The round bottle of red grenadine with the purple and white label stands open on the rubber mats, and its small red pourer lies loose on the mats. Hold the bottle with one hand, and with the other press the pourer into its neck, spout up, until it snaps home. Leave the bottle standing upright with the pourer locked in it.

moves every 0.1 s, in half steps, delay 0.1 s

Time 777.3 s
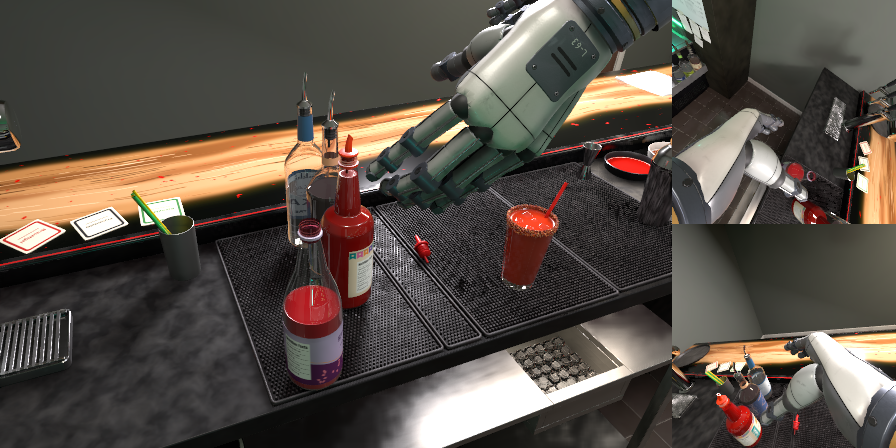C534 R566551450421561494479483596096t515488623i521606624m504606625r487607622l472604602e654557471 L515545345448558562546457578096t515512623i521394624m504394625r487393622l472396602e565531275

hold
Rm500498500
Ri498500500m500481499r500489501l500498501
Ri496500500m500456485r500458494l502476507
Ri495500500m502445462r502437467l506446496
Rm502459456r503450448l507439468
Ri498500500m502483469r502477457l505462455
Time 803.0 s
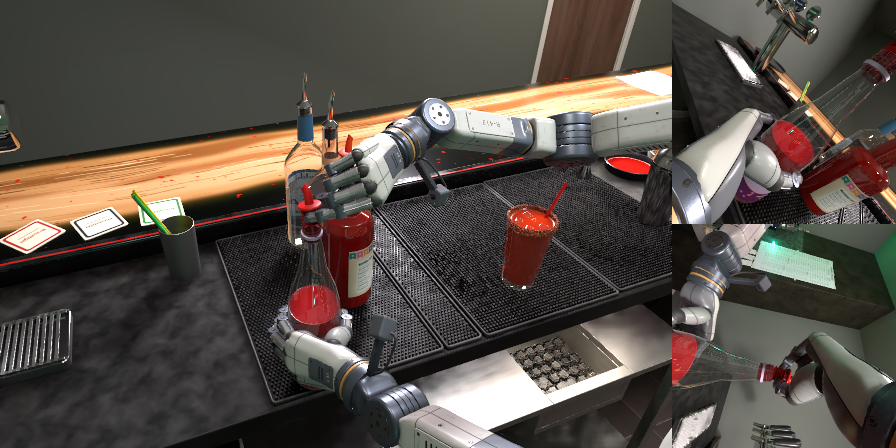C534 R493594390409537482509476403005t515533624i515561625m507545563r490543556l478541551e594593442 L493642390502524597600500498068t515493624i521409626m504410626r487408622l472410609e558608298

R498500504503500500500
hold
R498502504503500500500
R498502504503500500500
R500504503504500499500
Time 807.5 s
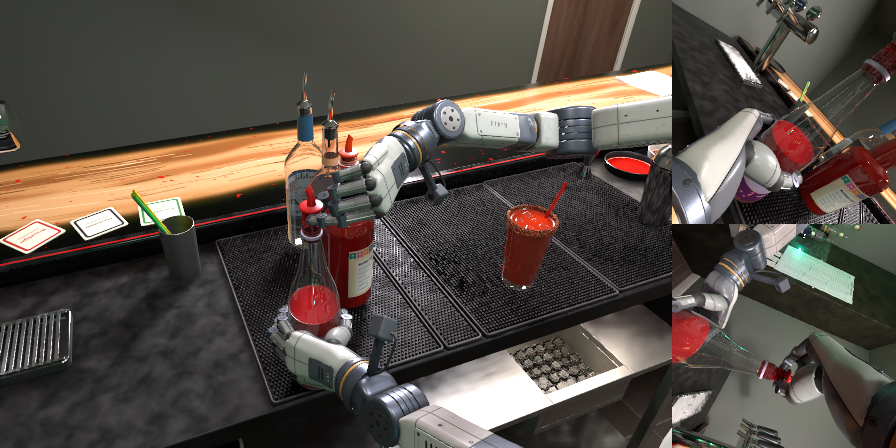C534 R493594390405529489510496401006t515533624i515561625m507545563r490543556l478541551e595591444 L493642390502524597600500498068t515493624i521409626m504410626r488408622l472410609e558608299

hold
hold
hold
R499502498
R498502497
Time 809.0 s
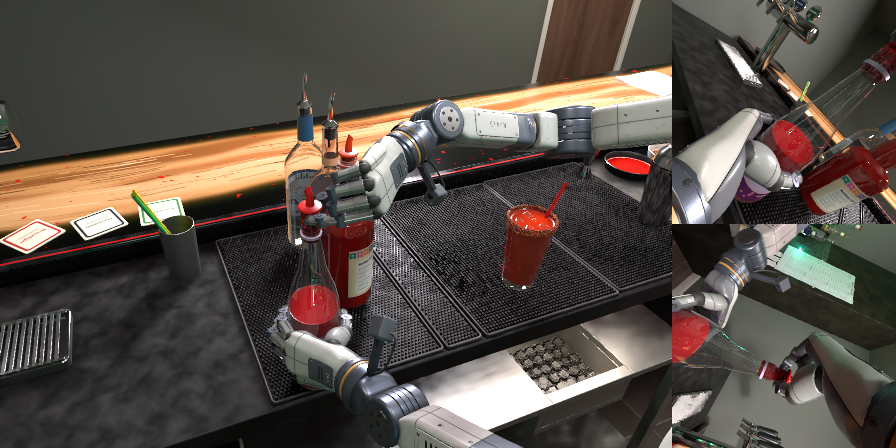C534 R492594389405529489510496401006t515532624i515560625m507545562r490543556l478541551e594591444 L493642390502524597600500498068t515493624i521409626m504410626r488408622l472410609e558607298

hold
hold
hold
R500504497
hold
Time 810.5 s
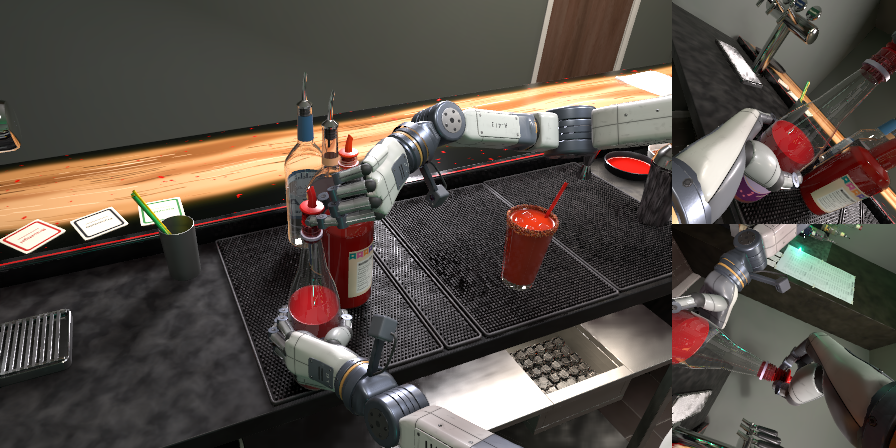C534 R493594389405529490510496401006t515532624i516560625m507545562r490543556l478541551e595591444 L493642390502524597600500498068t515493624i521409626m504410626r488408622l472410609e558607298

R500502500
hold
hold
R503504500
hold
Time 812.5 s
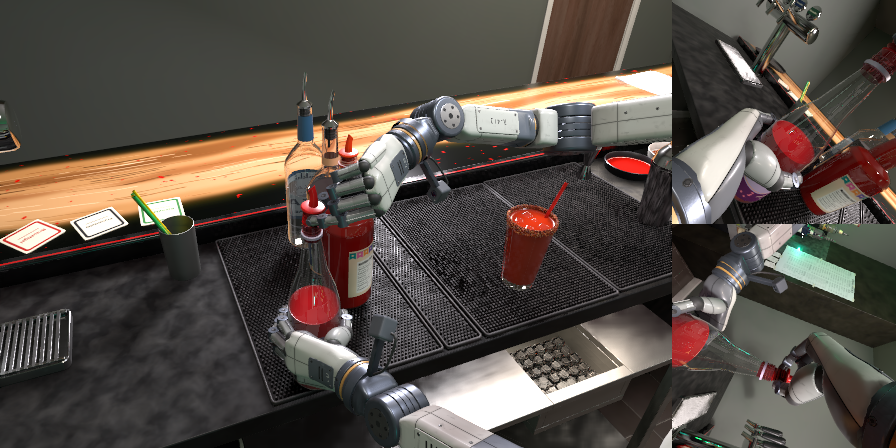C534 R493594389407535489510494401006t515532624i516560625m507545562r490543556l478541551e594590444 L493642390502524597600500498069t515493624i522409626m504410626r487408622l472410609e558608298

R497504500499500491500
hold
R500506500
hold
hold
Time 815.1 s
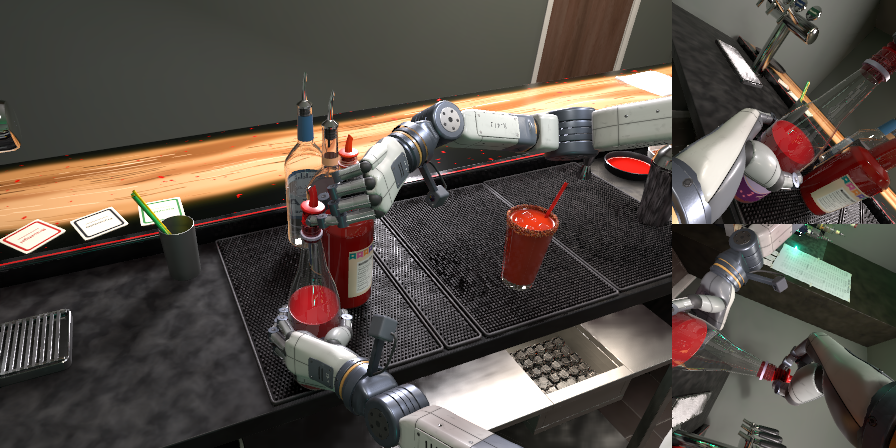C534 R493594389405529489510493401006t515532624i516560625m507545562r490543556l478541551e595592444 L493642390502524597600500498069t515493624i522409626m504410626r487408622l472410609e558608298

R503502500499500506500
R503500500499500506500
R501498502
hold
hold
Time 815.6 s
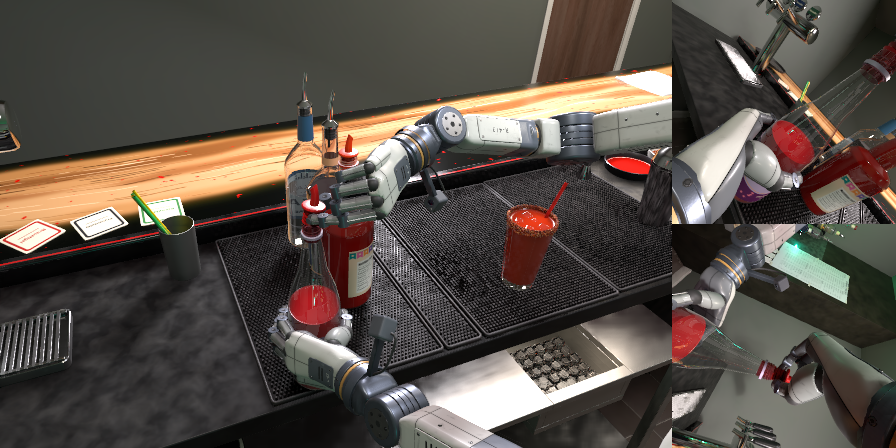C534 R493593390404525489510493401006t517532624i516560625m507545562r490543556l478541551e596594444 L493642390502524597600501498069t515493624i521409626m504410626r487408622l472410609e558608298

hold
R500498500500498497500
R500498500500500493500
R500498500500500490500t502514496i501488496
R500498500501500492500t502512496i501489496
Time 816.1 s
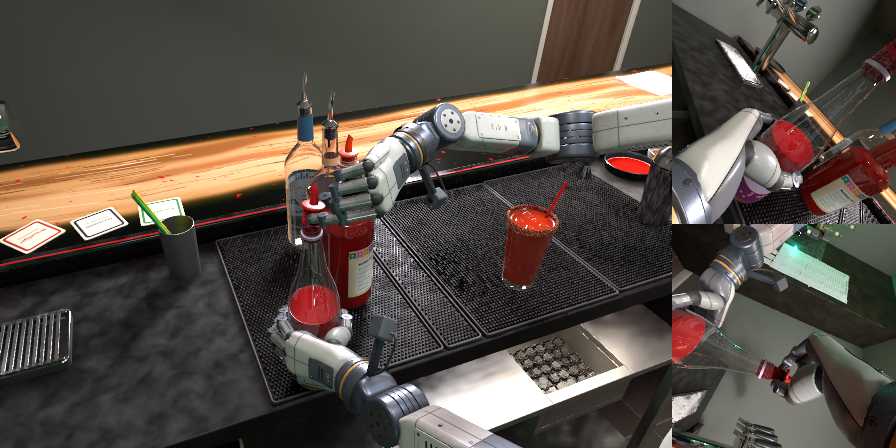C534 R493593390405528488510493401006t518532624i516560625m507545562r490543556l478541551e595592444 L493642390502524597600501498069t515493624i521409626m504410626r487408622l472410609e558608298

R500498500501500492500t501507498i500494498
R499498498500500490500t501508498
R497498500500500490500t500507498m500500501
R499498498501500492500
R500500500
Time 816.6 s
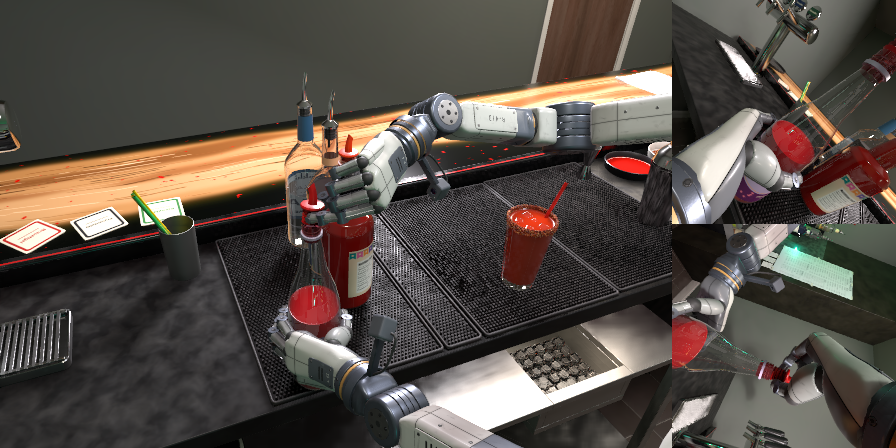C534 R493593390407536489509493401007t518531624i515561625m507545563r490543556l478541551e593589444 L493642390502524597600501498069t515493624i521409626m504410626r487408622l472410609e558608298

R500502500500500497500
R498504501
hold
R500506500
R500506500
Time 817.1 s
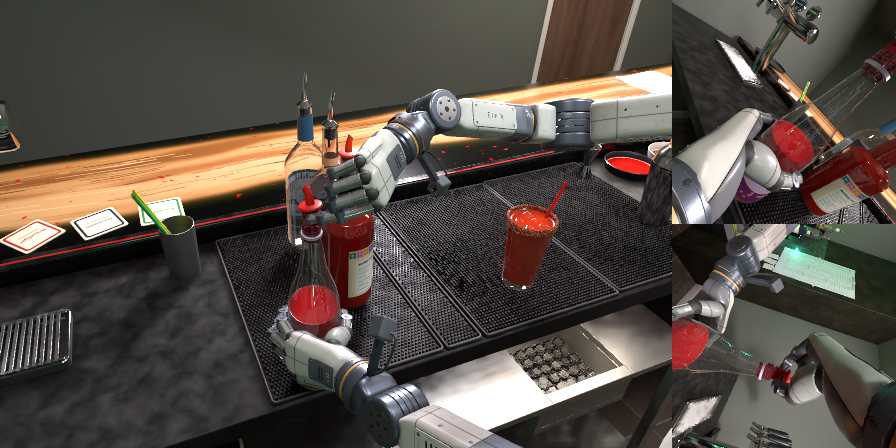C534 R493594389408538489509493401006t517532624i515561625m507545563r490543556l478541551e593588444 L493642390502524597600501498069t515493624i521409626m504410626r487408622l472410609e558608298

Rt500507498i501492498
Rt501509497i501490497
Rt502511497i502488496
Rt502512497i502486496
Rt503514496i503484495
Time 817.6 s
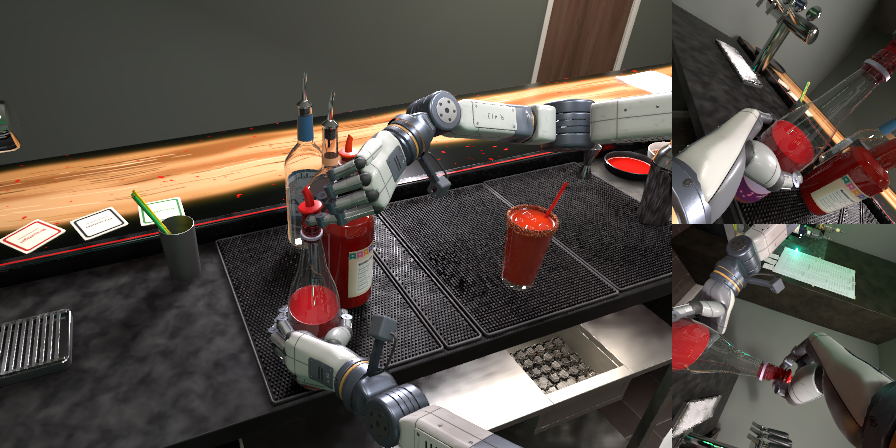C534 R493594389408538489509493401006t516532624i515561625m507545563r490543556l478541551e593589444 L493642390502524597600501498069t515493624i521409626m504410626r487408622l472410609e558608298

R498500501t503515495i503483494
R498498501
R497496500502500496500t502515495
R497494500505500494500t501512496i502486495
R496494498507500493500t500507498i501491497m500500499
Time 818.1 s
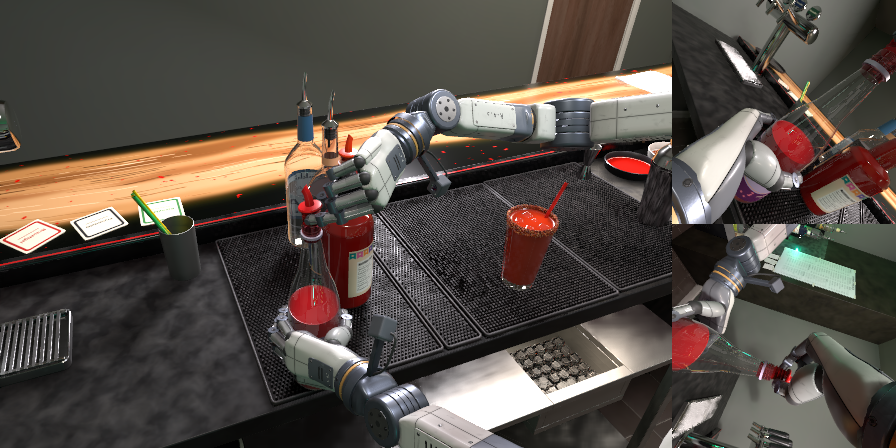C534 R493593389409540489509494401005t517533624i516561625m507545563r490543556l478541551e592587444 L493642390502524597600501498069t515493624i521409626m504410626r487408622l472410609e558608298

R495496496509498491500t500506498i501493498
R496496498510498490500m499500500
R497498500509500491500m500500501
hold
R499498498502500499500
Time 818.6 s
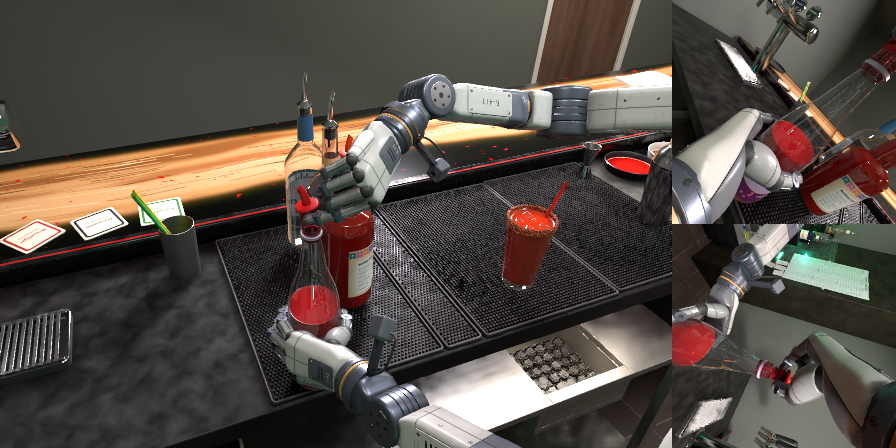C534 R492593389412547492510501400007t516531624i516561625m506545563r490543556l478541551e589582443 L493642390502524597600501498069t515493624i521409626m504410626r487408622l472410609e558608298

R500500500
hold
hold
hold
R499502498
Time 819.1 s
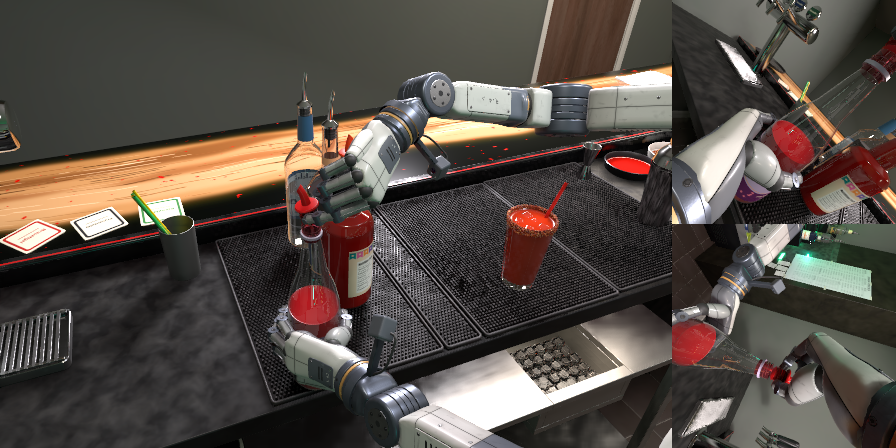C534 R492593389412547492510502400007t516531624i516561625m507545563r490543556l478541551e589581443 L493642390502524597600501498069t515493624i521409626m504410626r487408622l472410609e558608298

R499504498
hold
R500504500
R498504501
hold
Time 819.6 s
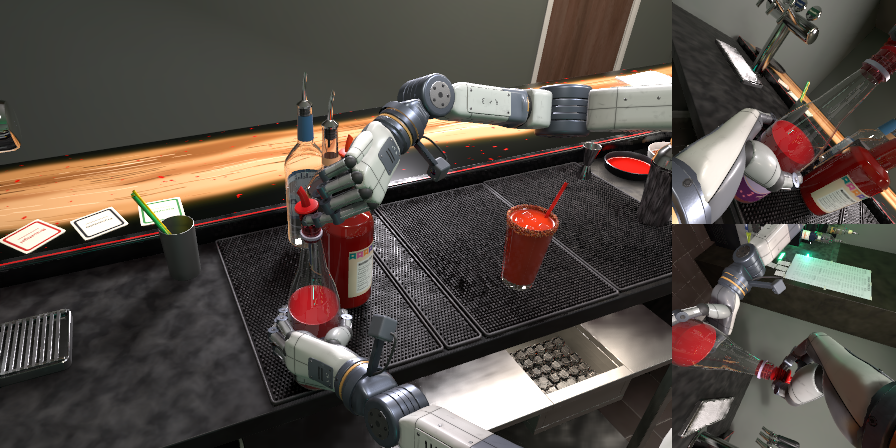C534 R492593389412547492510501400007t516531624i516561625m507545563r490543556l478541551e589582442 L493642390502524597600501498068t515493624i521409626m504410626r487408622l472410609e558607298

R497502500t500508498i501492498
R497504500501500502500t501509498i502490497
R498504501502500503500t501511497i502489496
R500506500501500504500t502513497i502487496
R500508500501500504500t502515496i502486495
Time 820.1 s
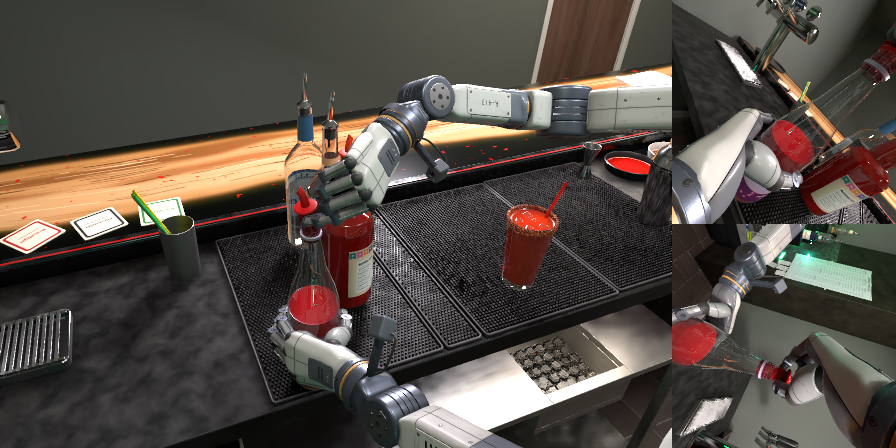C534 R492593389411546492510502401006t515532624i516560625m507545563r490543556l478541551e590582443 L493642390502524597600501498068t515493624i521409626m504410626r487408622l472410609e558607298

R500508500502500503500t502516495i502484495
R500508500502500503500m500500499
R500508500502500503500
R500508500i503484494
hold
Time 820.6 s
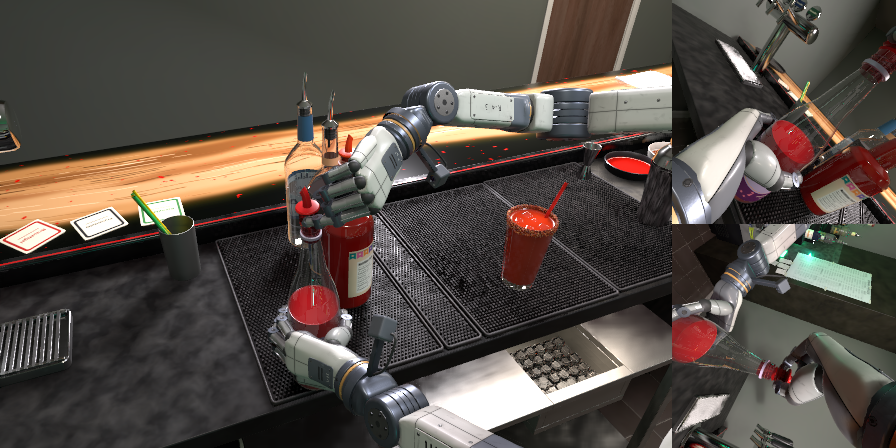C534 R492594389409542493510504401005t515532624i515560625m507545562r490543556l478541551e590583443 L493642390502524597600501498068t515493624i521409626m504410626r487408622l472410609e558607298

R498508501500500500500
hold
hold
R498504501
R498500501
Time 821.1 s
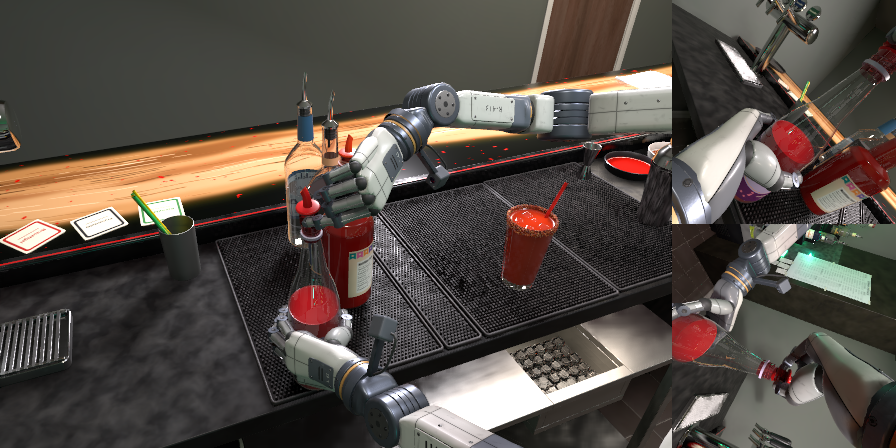C534 R492594389409541493510504401006t514532624i516560625m507545562r490543556l478541551e591584443 L493642390502524597600501498068t515493624i521409626m504410626r487408622l472410609e558607298

R500500500501500502500
R502498499505500507500e503508500
R503498498510500510500t503511497i501490497
R503500498512500514500t502507498i500494498
R502502499515500514500m500500501
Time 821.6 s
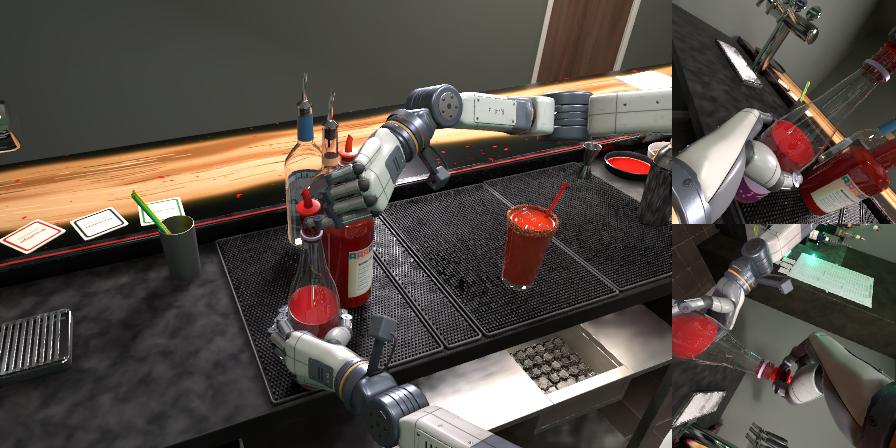C534 R492593389407537495509509401006t516532624i516560625m507545562r490543556l478541551e591585444 L493642390502524597600501498068t515493624i521409626m504410626r487408622l472410609e558608298

R503504498514500512500
hold
hold
hold
R500500500506500501500
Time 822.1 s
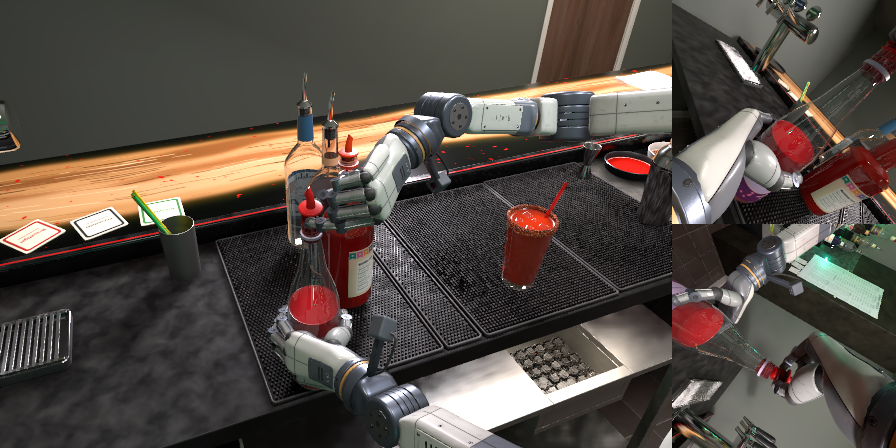C534 R493593388405530497508517402006t516532624i515561625m507545563r490543556l478541551e592585445 L493642390502524597600501498068t515493624i521409626m504410626r487408622l472410609e558608298

R500500500510500500500 Lt499483499
R502500499510500500500
R502502499507500500500
hold
hold
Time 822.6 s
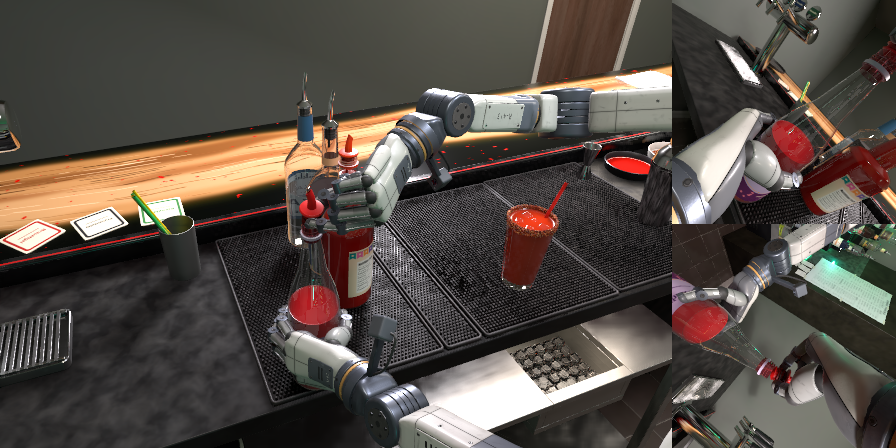C534 R493593388405530500508524403006t516532624i515561625m507545563r490543556l478541551e592583445 L493642390502524597600501498068t515493624i521409626m504410626r487408622l472410609e558608298

R500502500
hold
R499502498
R500502497t500507498i501493498
R500502497
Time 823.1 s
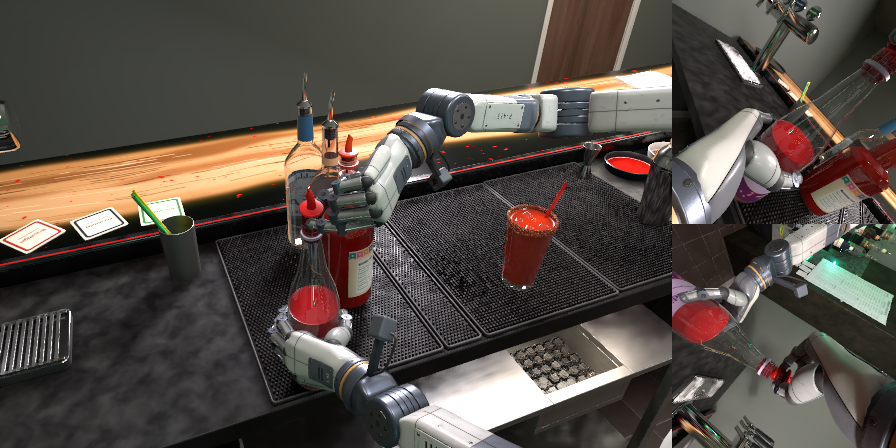C534 R493594388405530500508523403007t516531624i515561625m507545563r490543556l478541551e591583445 L493642390502524597600501498068t515493624i521409626m504410626r487408622l472410609e558608298

R500502497
hold
Rt501508498i501492498
Rt502510497i502491497
Rt502512497i502489497
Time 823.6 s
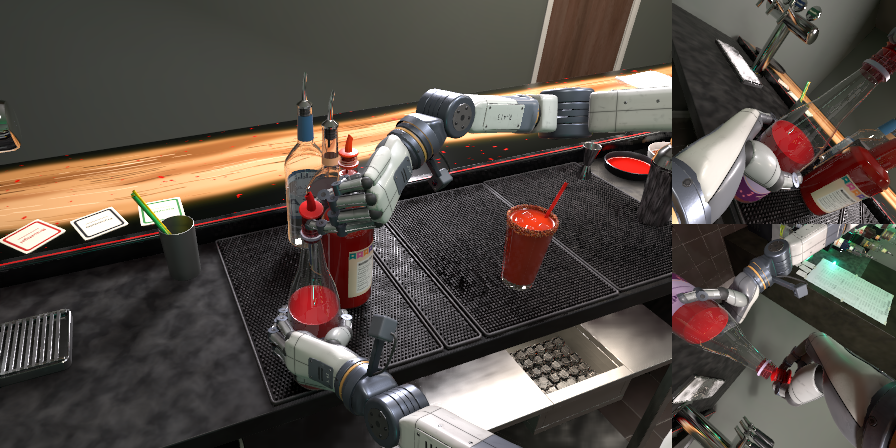C534 R493594388405530500508523403007t514531624i516560625m507545563r490543556l478541551e591583445 L493642390502524597600501498068t515493624i521409626m504410626r487408622l472410609e558608298

Rt503515496i502487496
R498502501495500496500t503516495i502486495
R498500504490500492500t503517495i502485495
R496500505486500488500
R496500505484500484500
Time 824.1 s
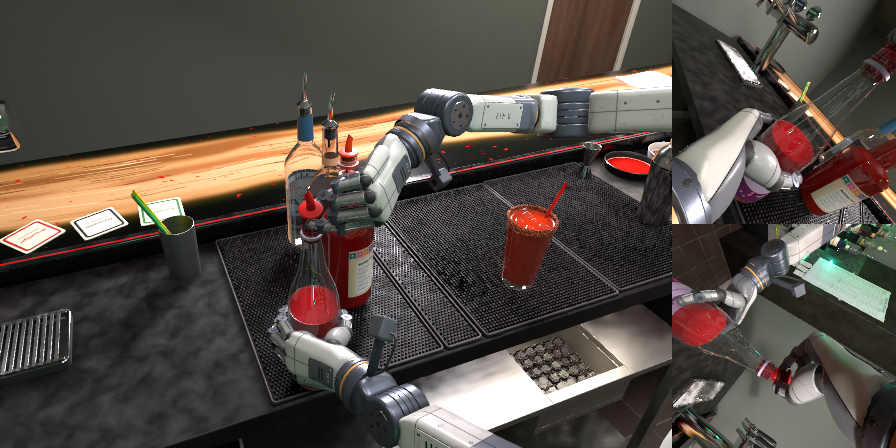C534 R493594388406534498509518402006t515532624i516560625m507545563r490543556l478541551e591584444 L493642390502524597600501498068t515493624i521409626m504410626r487408622l472410609e558608298

R495502506480500485500t503515495i502486495
R495502506478502486500t503516495i503484494
R496504505487502492500
R497504502495500496500
hold
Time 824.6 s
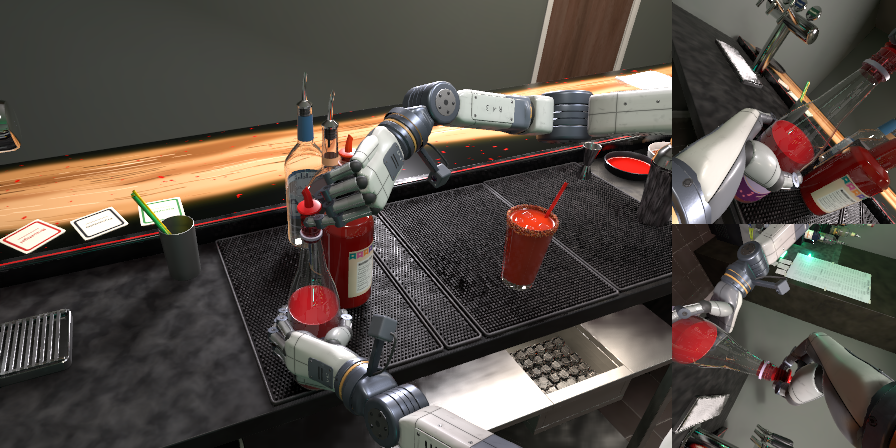C534 R492594389410543492510502401006t515532624i516560625m507545563r490543556l478541551e591585443 L493642390502524597600501498068t515493624i521409626m504410626r487408622l472410609e558608298

R498504501
R498504501498500501500
R500506503490502502500
R502506506480502507500
R502508506480500514500
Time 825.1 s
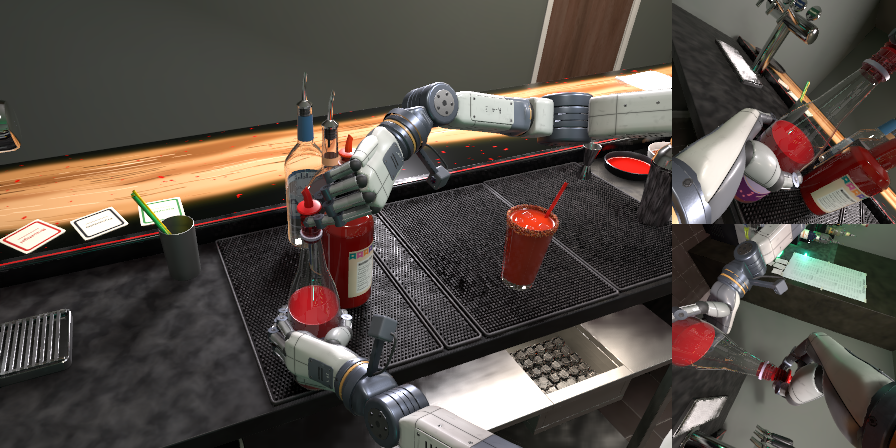C534 R492594389409541490510497401006t515532624i516560625m507545563r490543556l478541551e592588443 L493642390502524597600501498068t515493624i521409626m504410626r487408622l472410609e558608298

R502508506486500522500
R503508505498502526500
R504508502506502523500t505516495
R501506502506502515500
hold
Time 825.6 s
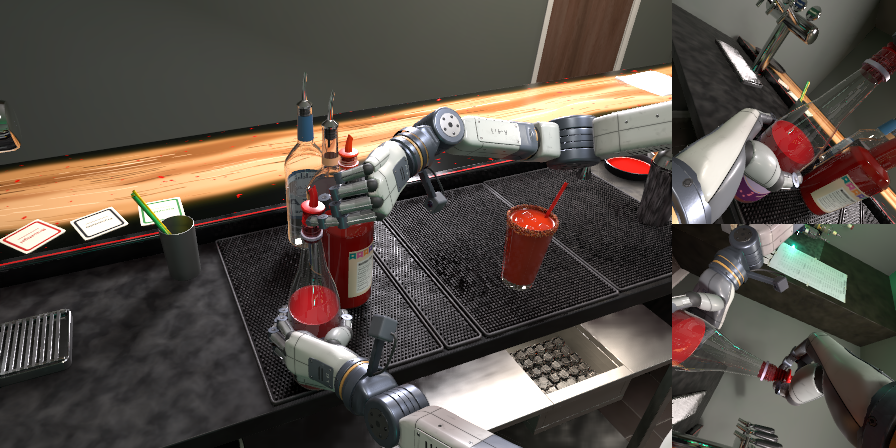C534 R493594389403523488511493401006t515532624i516560625m507545563r490543556l478541551e597596442 L493642390502524597600501498068t515493624i521409626m504410626r487408622l472410609e558608298

hold
R499506506504486499500
R499506508507474503500
R499504508507472503500
R497504507507476500500
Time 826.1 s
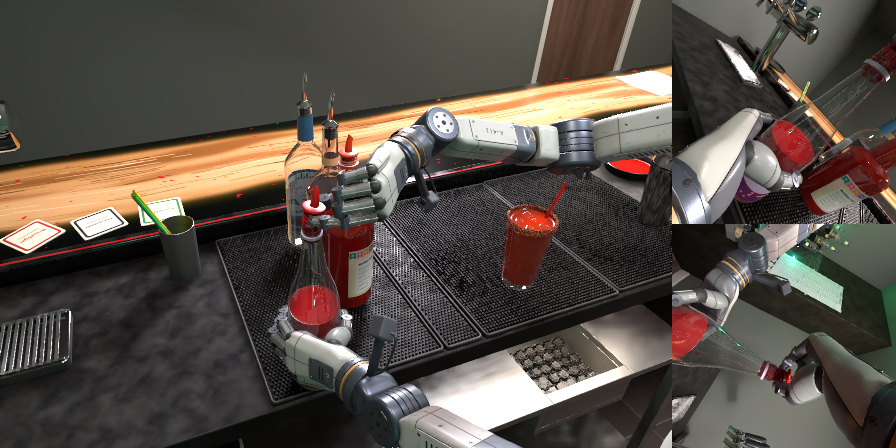C534 R493594389405521477523496403005t515532624i516561625m507545563r490543556l478541551e595596440 L493642390502524597600501498069t515493624i521409626m504410626r487408622l472410609e558608298

R498504504505496497500
R499502498504520495500
R499504496501532494500
R499502496500532497500
R500502497500520497500
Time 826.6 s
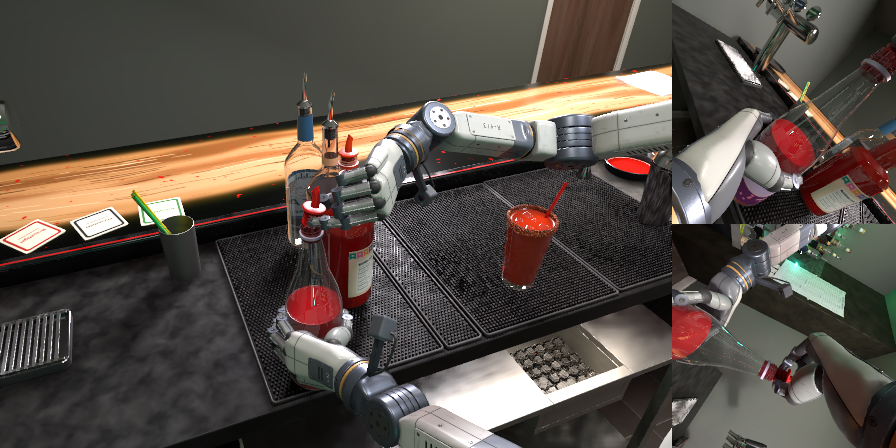C534 R493595389404524486514498401006t516532624i516560625m507545563r490543556l478541551e596594443 L493642390502524597600501498072t515495624i521408625m504408626r487407622l472409609e558608298

hold
hold
Rt501511497i501490497m500500499 Lt499478500m500510499r501506501
Rt500507498i500494498
hold
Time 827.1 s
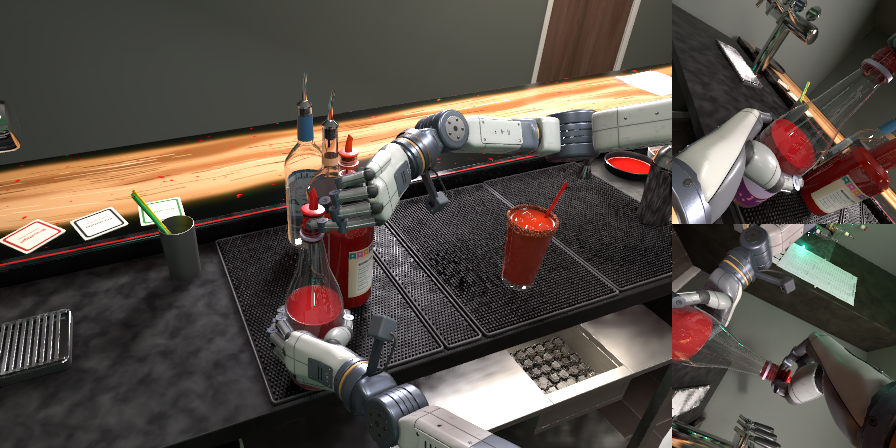C534 R493595389404525491508498400006t517532624i516561625m507545563r490543556l478541551e596593444 L492642390502524597600501498076t515498624i521407625m504408626r488406622l472408608e558608298

Rt500507498m500500501 Lt499476499i500503501r501505501
R501498502
hold
Lr500504500
hold
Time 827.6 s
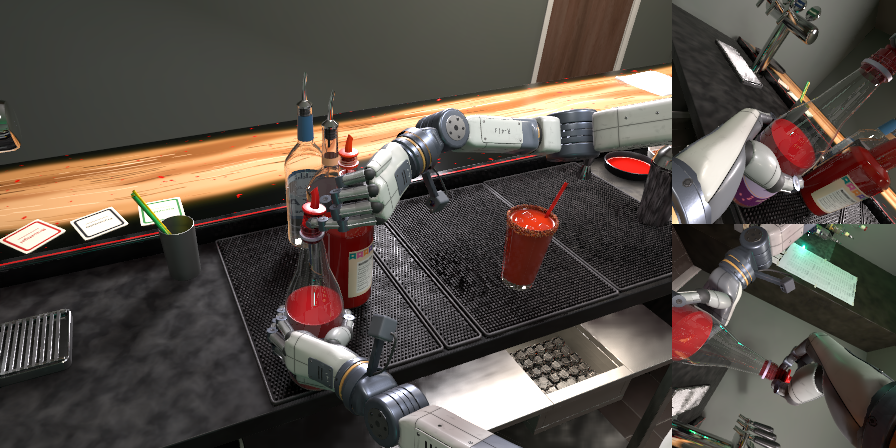C534 R493595389404525492508498400006t517532624i515562625m507545563r490543556l478541551e596593444 L493642390502524597600501498077t515499624i521406625m504407626r488405622l472408608e558608298

hold
R499500498502500499500
R497500500504500495500
R497500500507502493500
R499502498507502493500t499506498i501492498
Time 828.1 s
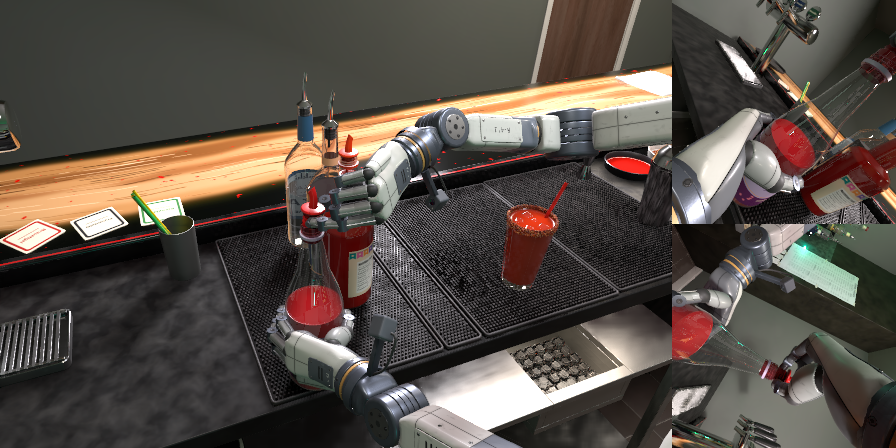C534 R493595389404527492508500400006t517532624i515561625m507545563r490543556l478541551e595591445 L493642390502524597600501498077t515498624i521405625m504407626r488405622l472407608e558608298

R499502498
hold
hold
hold
hold
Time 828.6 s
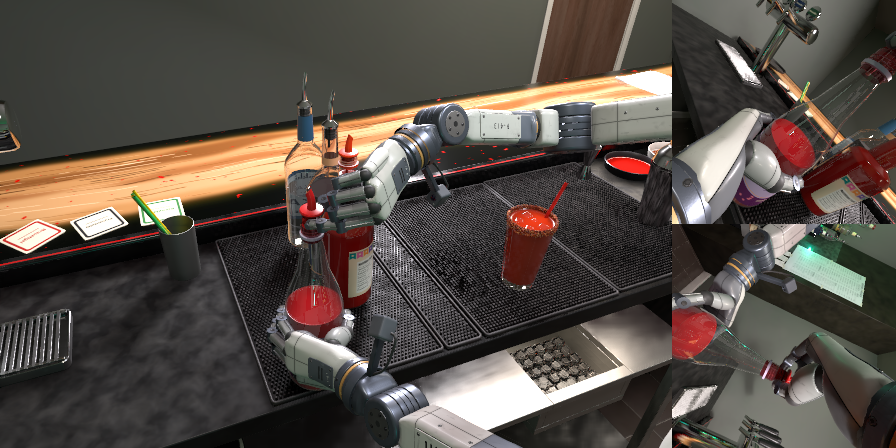C534 R493595389405530494507502400006t516531624i515561625m507545563r490543556l478541551e594590445 L493642390502524597600501498077t515498624i521405625m504407626r488405622l472407608e558608298

hold
R499502498
hold
hold
hold
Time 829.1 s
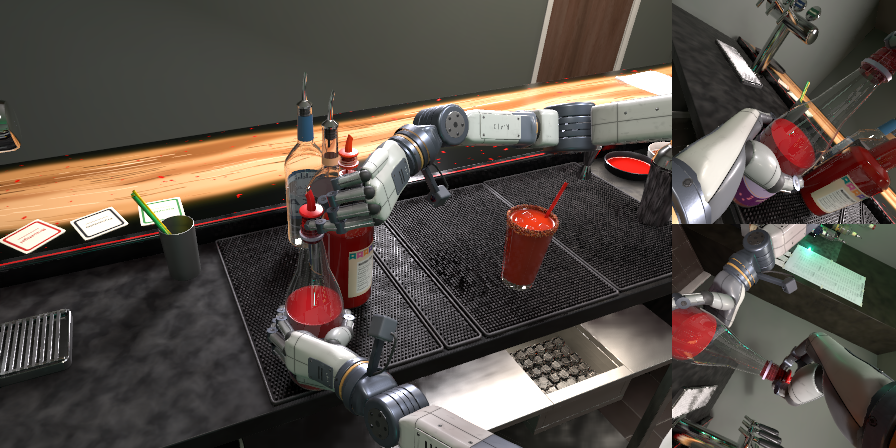C534 R493595389405530494507502400006t516531624i515561625m507545563r490543556l478541551e594590445 L493642390502524597600501498077t515498624i521405625m504407626r488405622l472407608e558608298

Rt500503499i501496499
Rt501500500i500500501
Rt500498500i500502500
Rt500496500i500504499
Rt499489500i499512499m500500502r500499502l500499501
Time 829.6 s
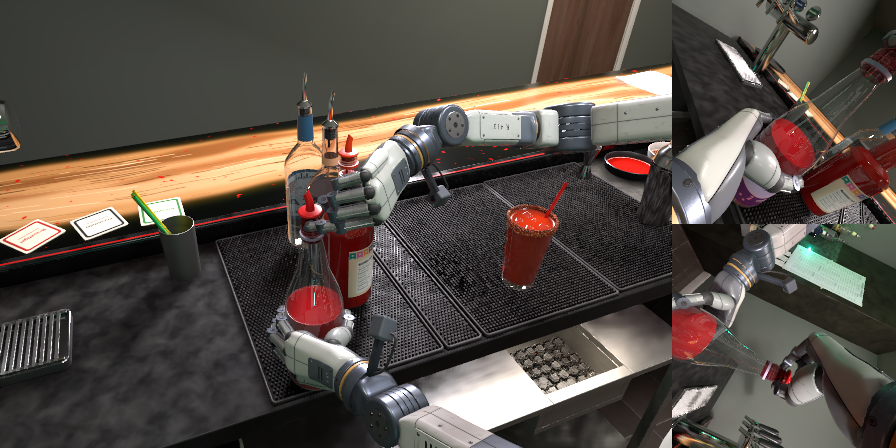C534 R493595389405530494507502400010t516529624i516563625m507545563r490543556l478541551e594590445 L493642390502524597600501498077t515498624i521405625m504407626r488405622l472407608e558608298

Rm500499505r500500504l501497503 Ll501505501
Ri500508500m499500506r500499504l501498505
Rt500498500i500502500m499500506r500497504l500499503
Rm500500505r500498504l500500502
Rm500499504r500499505l500500502
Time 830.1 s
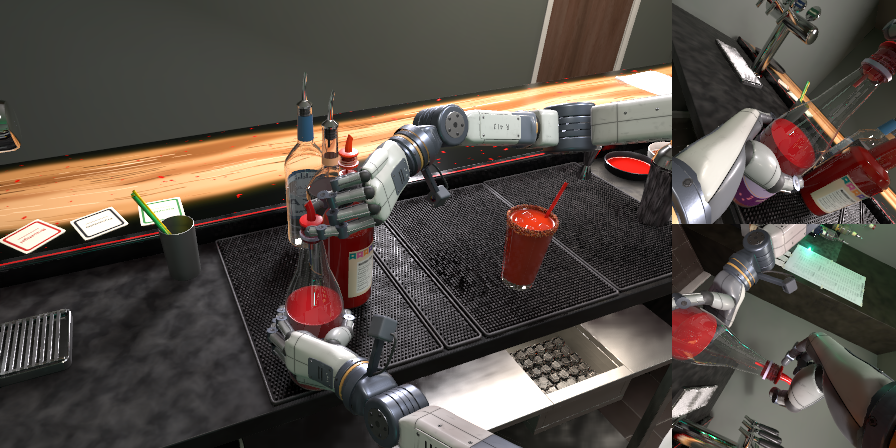C534 R493595389405530494507502400025t515520624i515574625m506544571r490540562l478539556e594590444 L493642390502524597600501498077t515498624i521405625m504407626r488405622l472408608e558608298

Rm500500502
Rm500500502l501500502
hold
Rl500500502
R500498500
R500492500
R498488501
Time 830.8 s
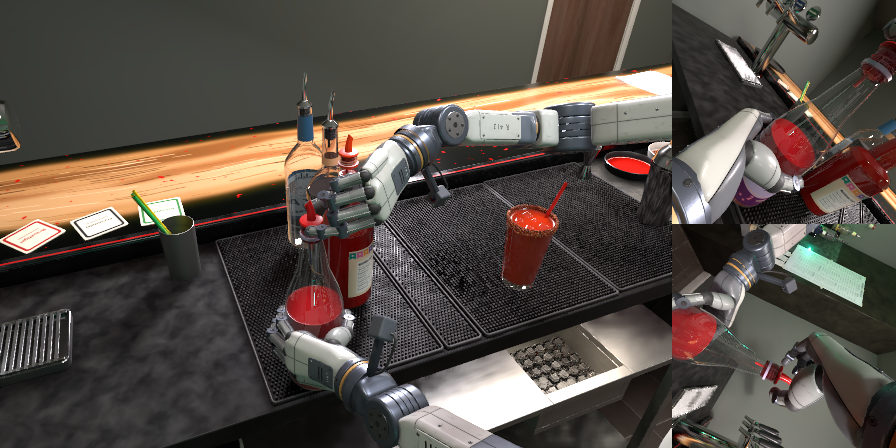C534 R493595389405530494507502400024t515520624i515574625m506544574r490540566l478539559e594590445 L493642390502524597600501498077t515498624i521405625m504407626r488405622l472408608e558608298

R498486501
R500488500
hold
hold
hold
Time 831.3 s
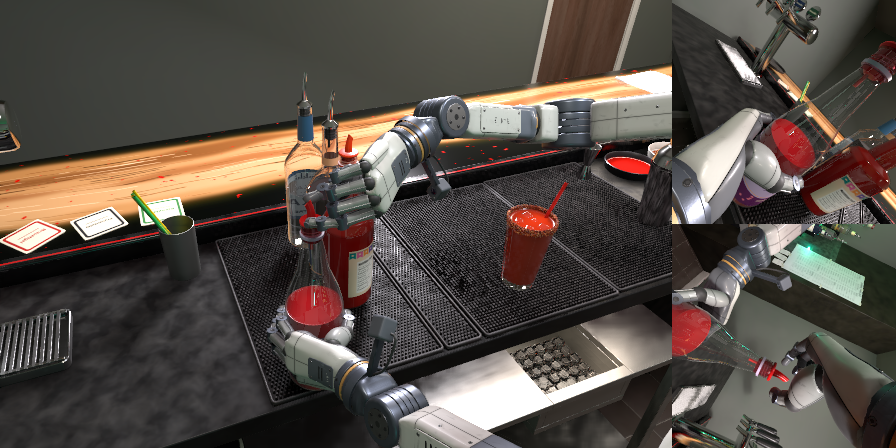C534 R493592389405530494507502400024t515520624i515574625m506544574r490540566l478539559e594588445 L493642390502524597600501498077t515498624i521405625m504407626r488405622l472408608e558608298

Rt500511500i501488500
hold
Rt500511500i501488500
Rt500509500i500495500
Rt500502500i500495500 Lt500476500l501506502
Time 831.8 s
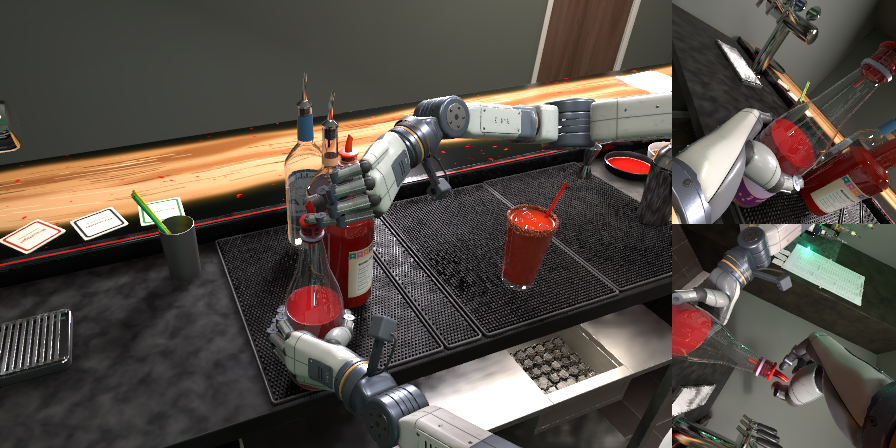C534 R493592389405530494507502400007t515531624i516562626m506544574r490540566l478539559e594588445 L493642390502524597600501498077t515498624i521405625m504407626r488405622l472408608e558608298

Rt500503500
Ri500497499
Rt500507498i501493497m500500498r500500499l501501499
Rt500501500i500498500m499500500r499500500l501500500
Rt500507498i501493498m500500498r500500499l500500499
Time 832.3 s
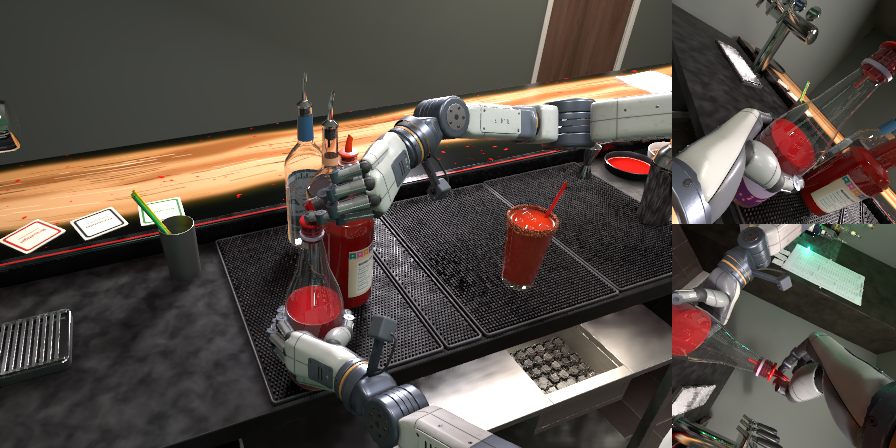C534 R493592389405530494507502400000t515535624i516557625m506544573r490540565l479539559e594588445 L493642390502524597600501498078t515499624i521406626m504407626r488405622l472408608e558608298

Rt501512496i502487496m500500497r500500497l500500497
Rt501514495i502486495
Rt501512496i502488496m500500497r500500497
Rt501510497i502490496m500500497r500500497l501501498
Rt501509497i502491497m500500497l501501498
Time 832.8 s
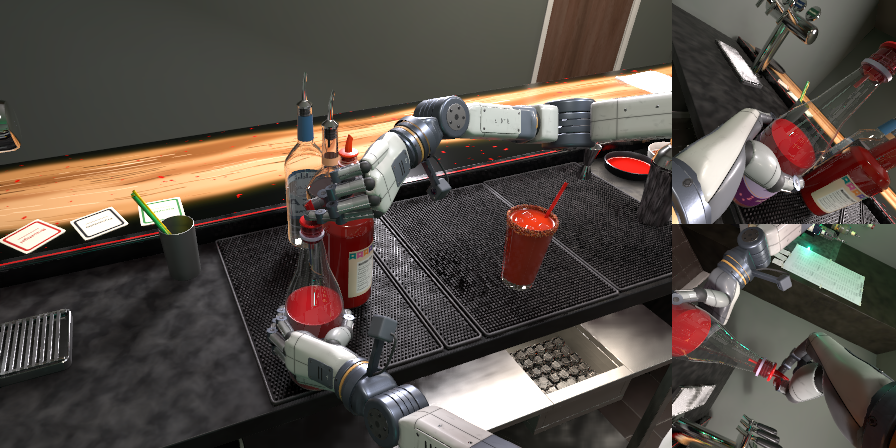C534 R493592389405530494507502400000t515536624i516556625m506544570r490540562l479539556e594588445 L493642390502524597600501498078t515499624i521406626m504407626r488405622l472408608e558608298

Rt500508498i501492498m500500497r500500497l501501498
Rt501507498i501493498m500500497r500501497l500500498
Rt501506498m500500497l500500498
Rt501505499i501495498m500500497l500501498
Rt500503499i500497499m500500499r499501500l500501500
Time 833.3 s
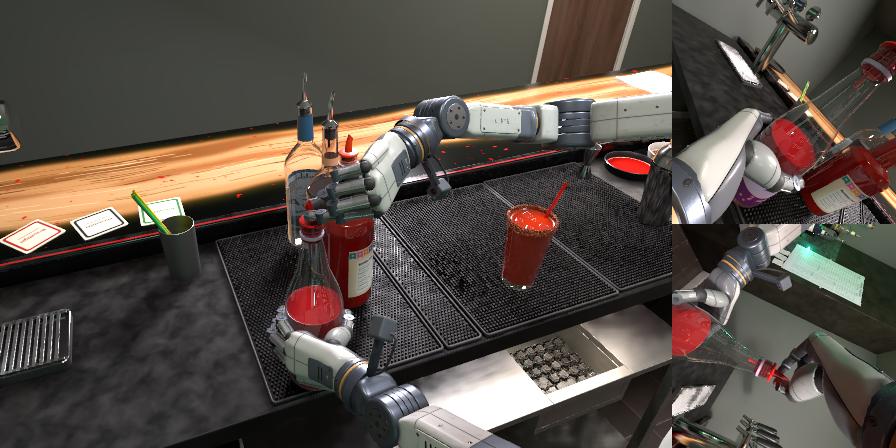C534 R493592389405530494507502400000t516535624i516556625m506544565r490541558l479540552e594588445 L493642390502524597600501498078t515499624i521406626m504407626r488405622l472408608e558608298

R498502501t500502499i500498499m500500502r500501501l500500501
R498508501m500500503r500500502l500499502
R500512500m500500503r500500502l500499502
R500514500t501506499i501494498
R500514500t502509498i502491497m500500499r500501499l500501499
